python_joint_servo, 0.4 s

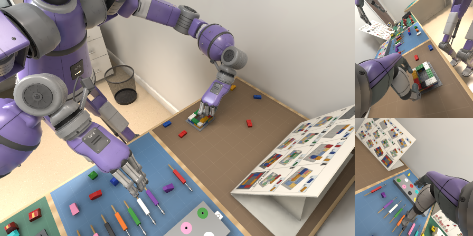R joints 69 62 -34 143 -129 97 -119, 419 -206 225, 0 0 -100, 100 0 0, 96, tips 15 -12 123, 21 106 124, 4 106 125, -13 107 122. L joints 69 53 -51 92 98 -75 -76, 448 207 46, 0 0 -100, 17 99 0, 21, tips 17 -23 107, 16 -74 109, 7 -44 73, -10 -40 66. Torso joints 405. Base. Camera 658 -331 655, -37 55 -75, 85 52 -4
right.servo_j([1.207, 1.084, -0.592, 2.501, -2.255, 1.685, -2.086])
right.gripper.move(0.096)
right.move_thumb(0.015, -0.012, 0.123)
right.move_index(0.021, 0.106, 0.124)
right.move_middle(0.004, 0.106, 0.125)
right.move_ring(-0.013, 0.107, 0.122)
left.servo_j([1.198, 0.922, -0.898, 1.602, 1.711, -1.317, -1.318])
left.gripper.move(0.021)
left.move_thumb(0.017, -0.023, 0.107)
left.move_index(0.016, -0.074, 0.109)
left.move_middle(0.007, -0.044, 0.073)
left.move_ring(-0.010, -0.040, 0.066)
torso.move(0.405)
base.move(0.000, 0.000, 0.000)

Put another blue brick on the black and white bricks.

right.servo_j([1.206, 1.085, -0.592, 2.501, -2.256, 1.684, -2.086])
left.servo_j([0.991, 1.110, -0.877, 2.054, 1.376, -0.917, -0.545])
left.gripper.move(0.017)
left.move_thumb(0.017, -0.024, 0.106)
left.move_index(0.017, -0.069, 0.107)
left.move_middle(0.007, -0.044, 0.075)
